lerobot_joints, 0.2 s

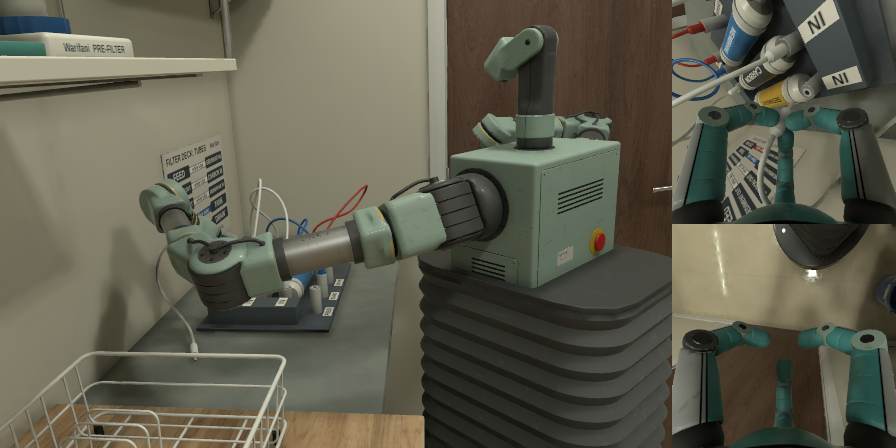R joints 102 68 -90 137 158 -127 101, 274 -311 141, -24 -5 -97, 93 25 -25, 33, tips 0 -24 133, 21 13 133, -21 12 132. L joints 67 61 -50 79 -101 92 112, 581 358 144, 33 -59 -74, -48 57 -67, 10, tips 0 11 130, 13 -6 132, -13 -5 132. Torso joints 368. Base. Camera -537 898 552, 76 -59 -27, -63 -77 -6
{"right_j1.pos": 101.9, "right_j2.pos": 68.5, "right_j3.pos": -90.5, "right_j4.pos": 136.7, "right_j5.pos": 158.2, "right_j6.pos": -127.4, "right_j7.pos": 100.6, "right_grip.pos": 23, "right_thumb_x.pos": 0.0, "right_thumb_y.pos": -24.4, "right_thumb_z.pos": 132.5, "right_index_x.pos": 20.8, "right_index_y.pos": 12.5, "right_index_z.pos": 132.7, "right_middle_x.pos": -21.0, "right_middle_y.pos": 12.1, "right_middle_z.pos": 132.5, "left_j1.pos": 66.6, "left_j2.pos": 60.7, "left_j3.pos": -50.0, "left_j4.pos": 78.6, "left_j5.pos": -101.4, "left_j6.pos": 92.5, "left_j7.pos": 112.0, "left_grip.pos": 7, "left_thumb_x.pos": 0.0, "left_thumb_y.pos": 10.9, "left_thumb_z.pos": 129.9, "left_index_x.pos": 13.5, "left_index_y.pos": -6.0, "left_index_z.pos": 132.3, "left_middle_x.pos": -13.0, "left_middle_y.pos": -5.3, "left_middle_z.pos": 131.5, "t1.pos": 368.4, "forward.pos": 0.0, "left.pos": 0.0, "turn_left.pos": 0.0}

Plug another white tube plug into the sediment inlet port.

{"right_j1.pos": 101.9, "right_j2.pos": 68.5, "right_j3.pos": -90.5, "right_j4.pos": 136.8, "right_j5.pos": 158.2, "right_j6.pos": -127.4, "right_j7.pos": 100.6, "right_grip.pos": 23, "right_thumb_x.pos": 0.0, "right_thumb_y.pos": -24.7, "right_thumb_z.pos": 132.8, "right_index_x.pos": 21.3, "right_index_y.pos": 12.2, "right_index_z.pos": 132.1, "right_middle_x.pos": -21.7, "right_middle_y.pos": 12.4, "right_middle_z.pos": 132.5, "left_j1.pos": 61.6, "left_j2.pos": 60.2, "left_j3.pos": -47.1, "left_j4.pos": 80.6, "left_j5.pos": -100.1, "left_j6.pos": 83.5, "left_j7.pos": 106.6, "left_grip.pos": 0, "left_thumb_x.pos": 0.0, "left_thumb_y.pos": 10.0, "left_thumb_z.pos": 130.3, "left_index_x.pos": -3.6, "left_index_y.pos": -0.1, "left_index_z.pos": 118.3, "left_middle_x.pos": 4.9, "left_middle_y.pos": -4.3, "left_middle_z.pos": 118.6, "t1.pos": 368.4, "forward.pos": 0.0, "left.pos": 0.0, "turn_left.pos": 0.0}
